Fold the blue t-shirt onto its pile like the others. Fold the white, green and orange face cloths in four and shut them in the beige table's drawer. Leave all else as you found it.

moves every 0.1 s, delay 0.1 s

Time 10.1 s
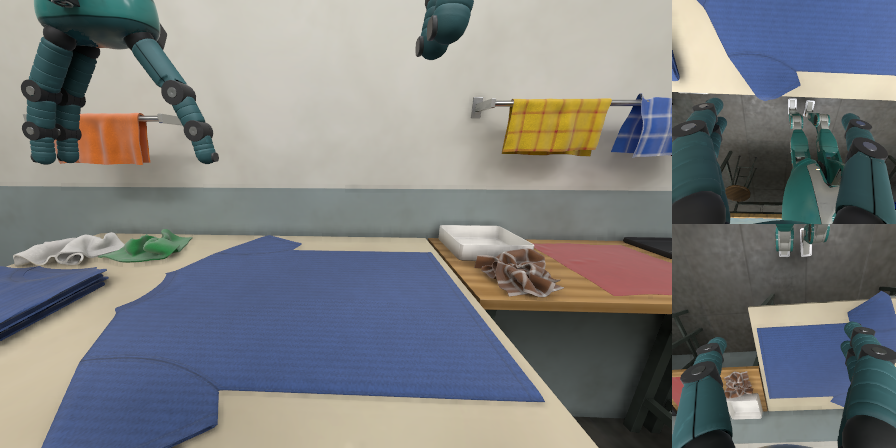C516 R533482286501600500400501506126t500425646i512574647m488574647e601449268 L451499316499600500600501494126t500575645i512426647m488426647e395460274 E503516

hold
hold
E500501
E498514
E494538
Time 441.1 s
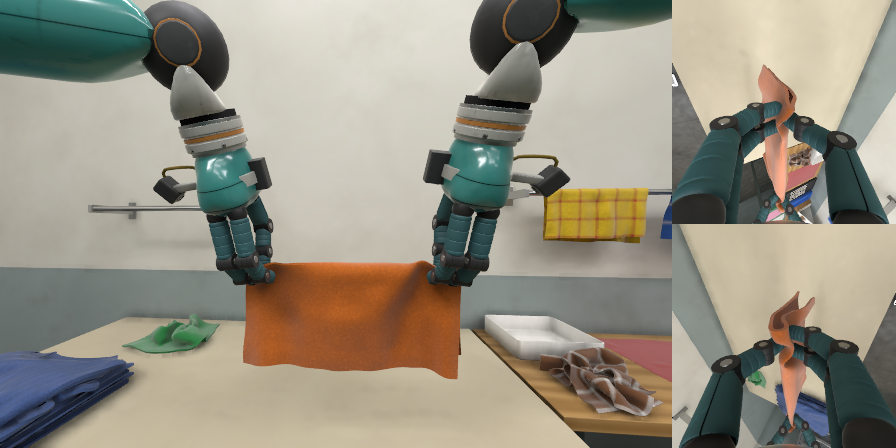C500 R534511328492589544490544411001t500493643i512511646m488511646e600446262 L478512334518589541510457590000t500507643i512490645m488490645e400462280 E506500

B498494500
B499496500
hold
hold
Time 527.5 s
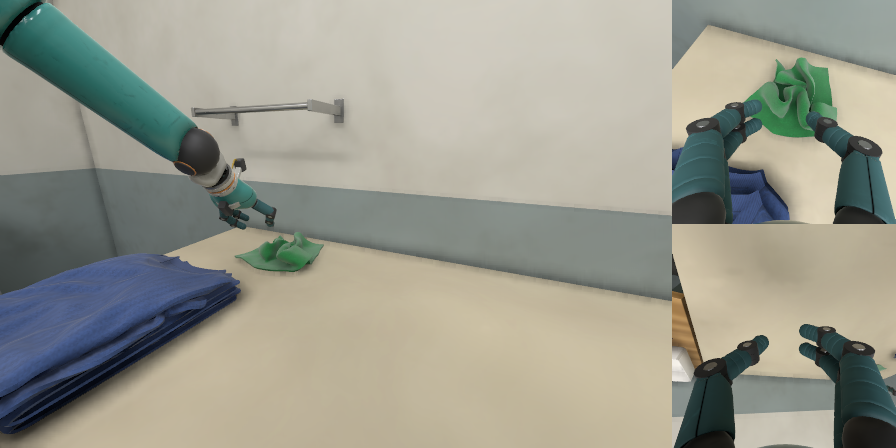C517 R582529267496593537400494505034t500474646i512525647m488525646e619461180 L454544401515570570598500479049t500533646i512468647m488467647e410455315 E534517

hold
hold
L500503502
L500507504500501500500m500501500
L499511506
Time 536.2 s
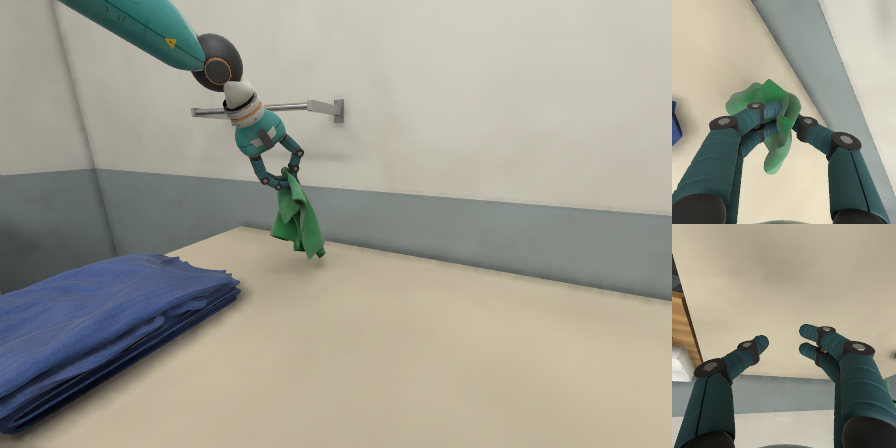C517 R582529267496593537400494505034t500474646i512525647m488525646e619461180 L476517392529577556581449528003t500510643i512491645m488490645e410441311 E534517

L516483481495497496500
L517484480495497496500
L517485480495497496500
L516486479495497496500
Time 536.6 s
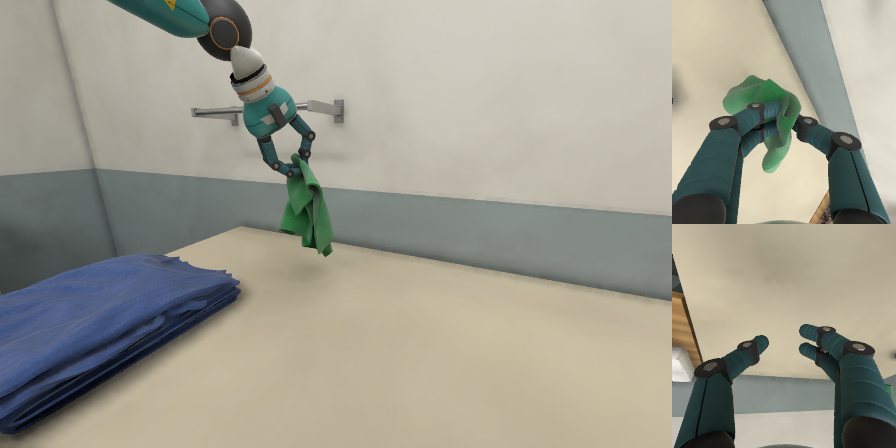C517 R582529267496593537400494505034t500474646i512525647m488525646e619461180 L483509383531579552577447536003t500510643i512491645m488490645e409439310 E534517

L516486479495498496500
L515487479495498497500
L516487479496497497500
L517487478496497497500
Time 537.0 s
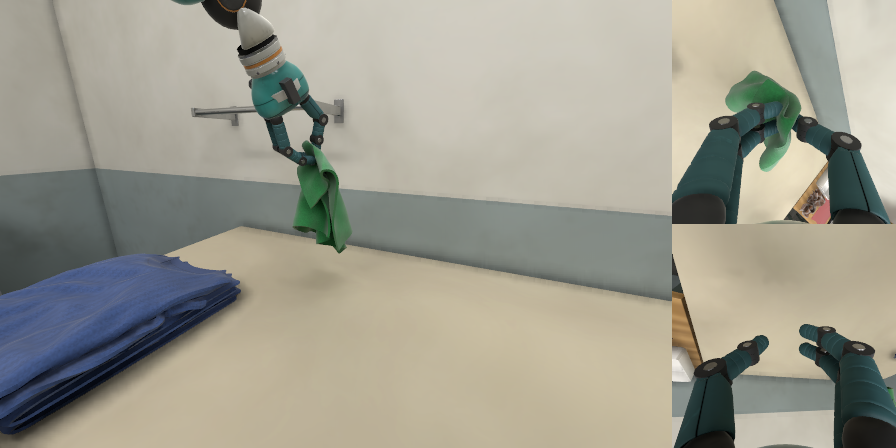C517 R582529267496593537400494505034t500474646i512525647m488525646e619461180 L490503374533581548572445542003t500510643i512491644m488490645e409436309 E534517

L516488478496498497500e504490497
L516488478496498497500
L516488478496498497500
L516488478496498497500
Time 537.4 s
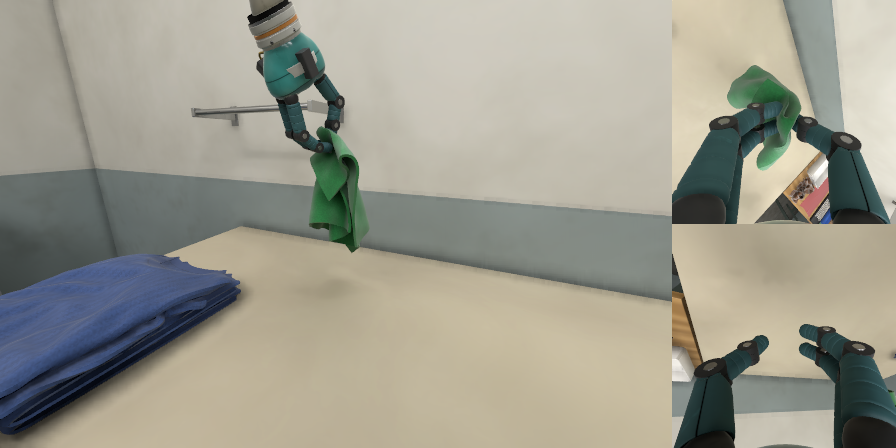C517 R582529267496593537400494505034t500474646i512525647m488525646e619461180 L498498364535582545568445548003t500510643i512491644m488490645e411433308 E534517

L516489477496498497500
L516489477496498497500
L516489478496498497500
L516489477496498497500
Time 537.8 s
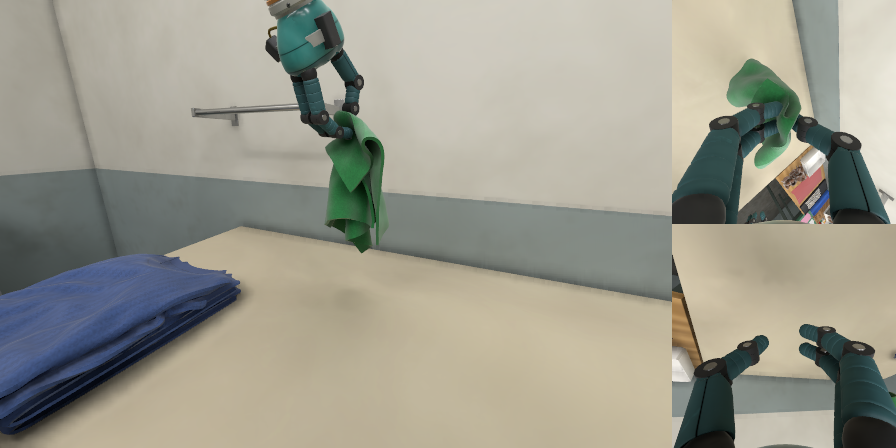C517 R582529267496593537400494505034t500474646i512525647m488525646e619461180 L505493354537583541564445553003t500510643i512491644m488490645e413430307 E534517

L516489477496498497500
L515489479497498497500e509491498
L513491483497498498500e510489497
L510494487e507494499
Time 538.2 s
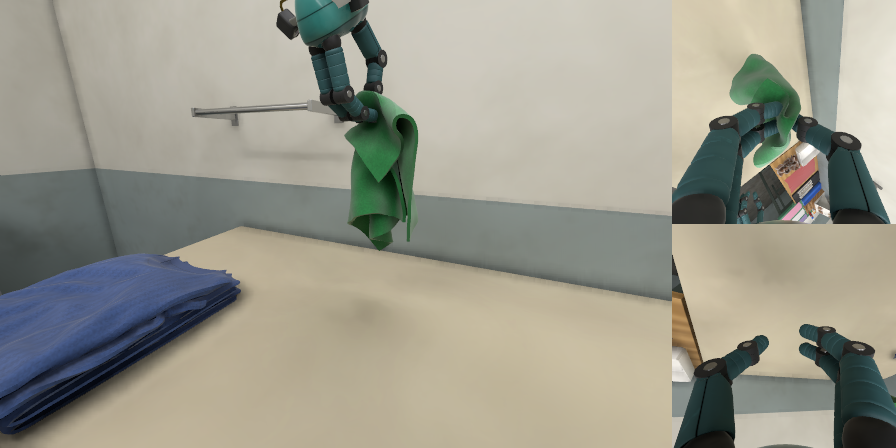C517 R582529267496593537400494505034t500474646i512525647m488525646e619461180 L512488344540583538560445558003t500510643i512491644m488490645e416427307 E534517

L507496490498499499500e504496499
L504498493e502499500
Le500500500
hold
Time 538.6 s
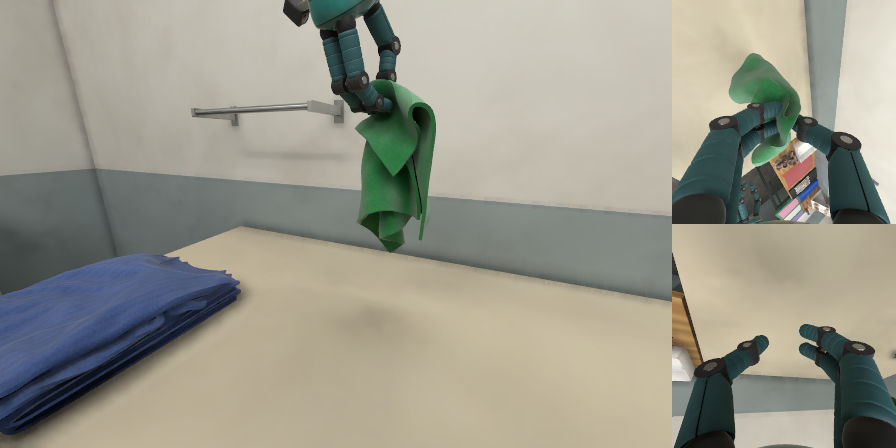C517 R582529267496593537400494505034t500474646i512525647m488525646e619461180 L515486340540584537559445560003t500510643i512491644m488490645e418425306 E534517

hold
hold
L500499500
hold
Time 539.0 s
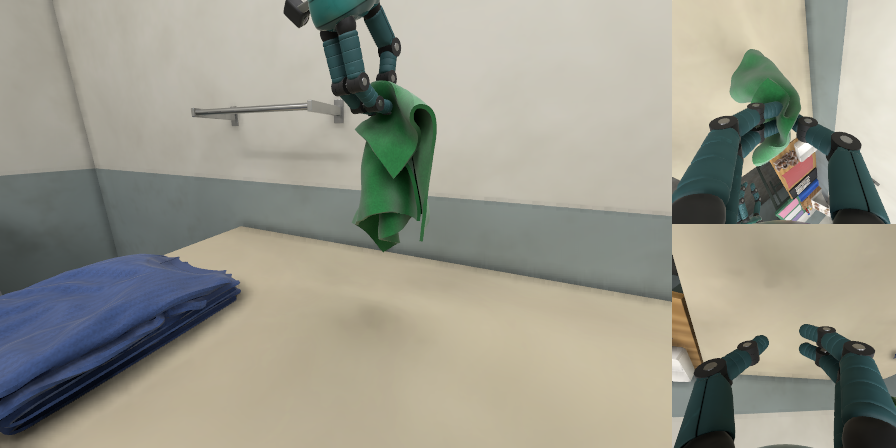C517 R582529267496593537400494505034t500474646i512525647m488525646e619461180 L515486340540584537559446560003t500510643i512491644m488490645e418425306 E534517

L500498500
hold
hold
hold
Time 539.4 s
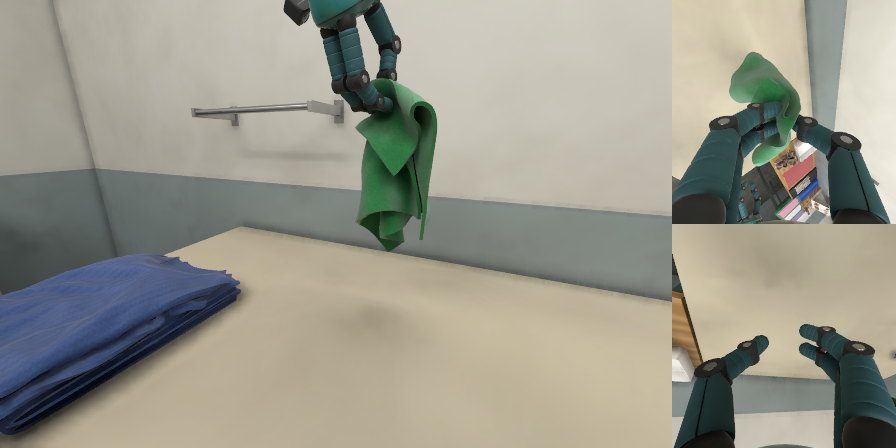C517 R582529267496593537400494505034t500474646i512525647m488525646e619461180 L515486340540584537559446560003t500510643i512491644m488490645e418425306 E534517

hold
hold
hold
E494497
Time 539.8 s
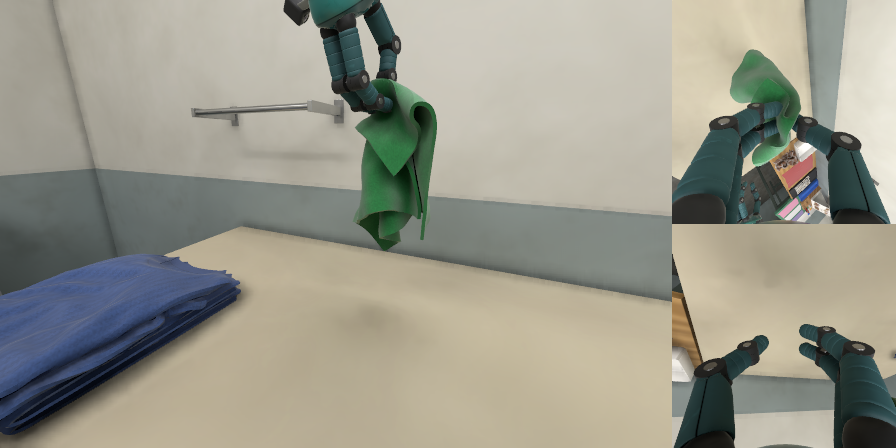C517 R582529267496593537400494505034t500474646i512525647m488525646e619461180 L515486340540584537559446560003t500510643i512491644m488490645e418425306 E534517

E475489
E453481
E443477
E454482
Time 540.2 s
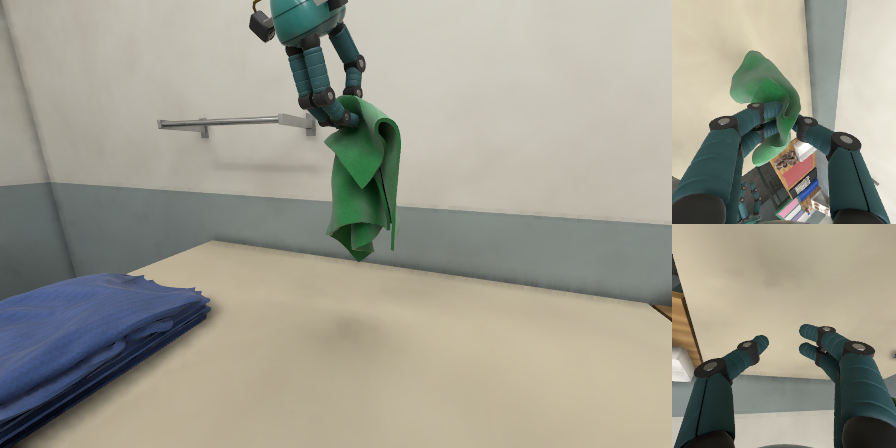C514 R576530276492593537400494493034t500474646i512525647m488525646e623462195 L501487341535584542551446566003t500510643i512491644m488490645e409426296 E527514

hold
hold
hold
hold
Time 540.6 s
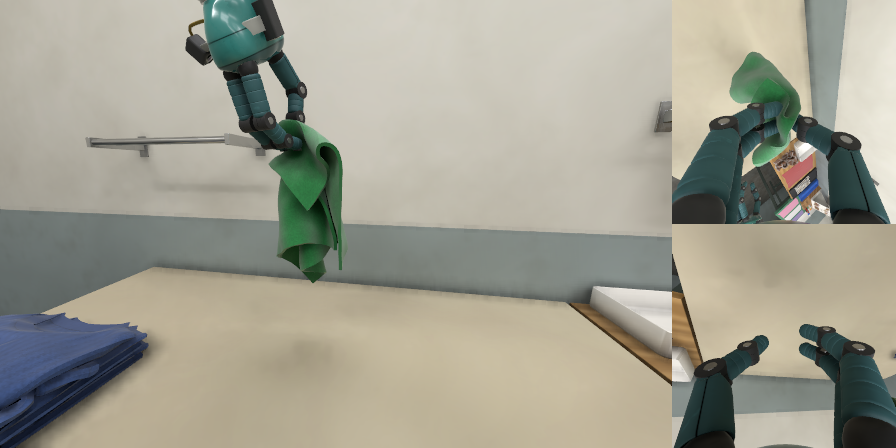C512 R569531285487593535402494481034t500474646i512525647m488525646e626464210 L486488340530584546543446572003t500510643i512491644m488490645e401427284 E520512

hold
hold
hold
hold
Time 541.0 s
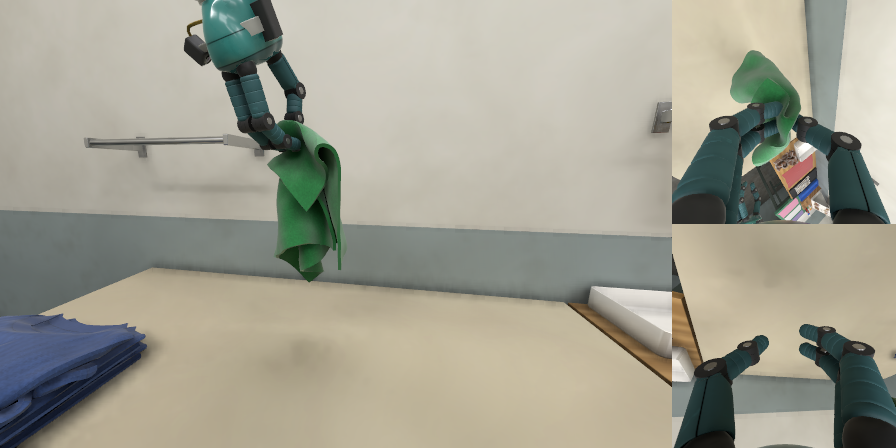C512 R569531285487593535402494481034t500474646i512525647m488525646e626464210 L486488340530584546543446572003t500510643i512491644m488490645e401427283 E520512

hold
hold
hold
hold
hold
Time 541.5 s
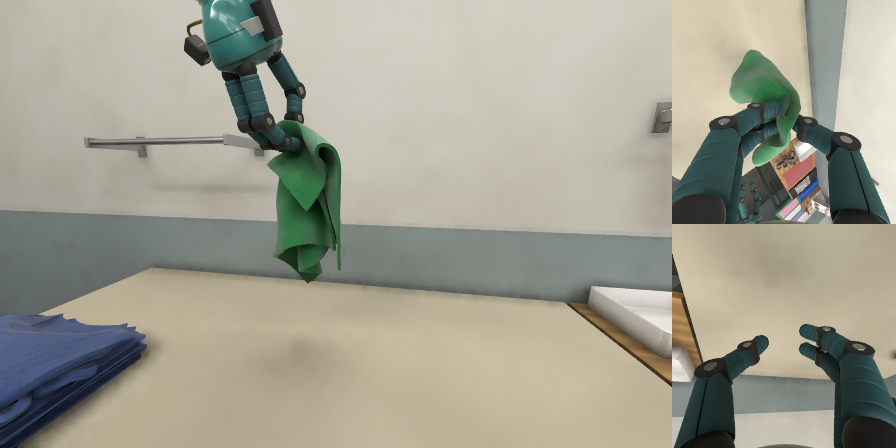C512 R569531285487593535402494481034t500474646i512525647m488525646e626464210 L486488340530584546543446572003t500510643i512491644m488490645e401427283 E520512

hold
hold
hold
hold
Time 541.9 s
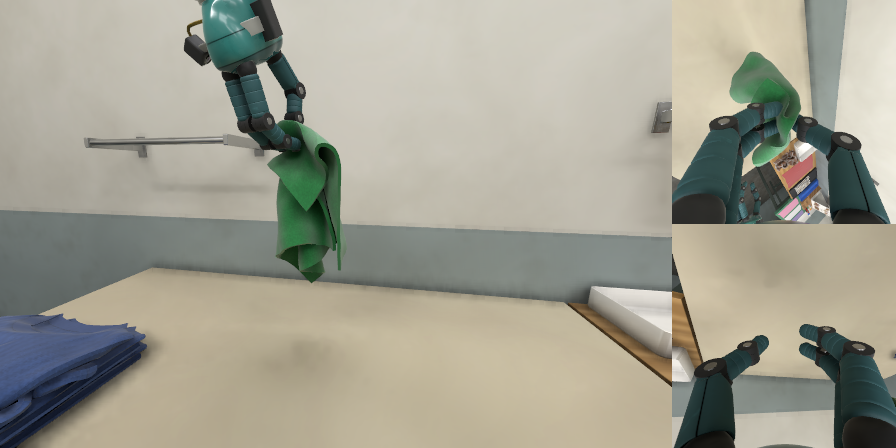C512 R569531285487593535402494481034t500474646i512525647m488525646e626464210 L486488340530584546543446572003t500510643i512491644m488490645e401427283 E520512

hold
B497498501
B489493505
B477486510
B466479515
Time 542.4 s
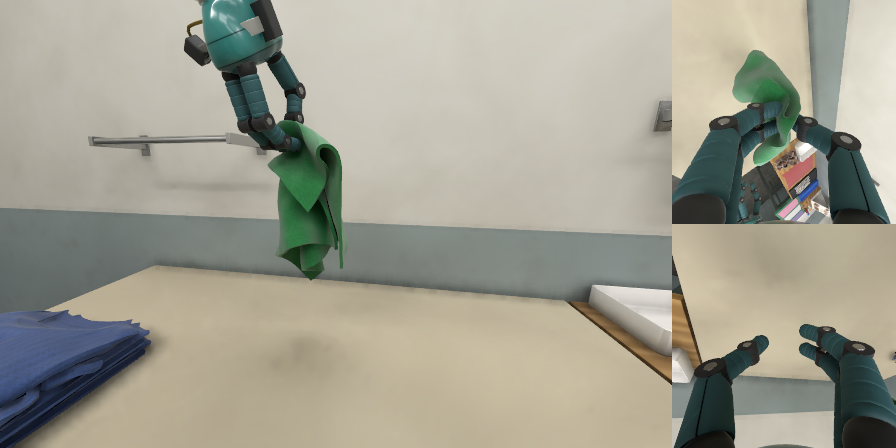C512 R569531285487593535402493481034t500474646i512525647m488525646e626463210 L486489340530584545543446573003t500510643i512491644m488490645e401427284 E520512

B458473518
B453469521
B450468522
B450468522
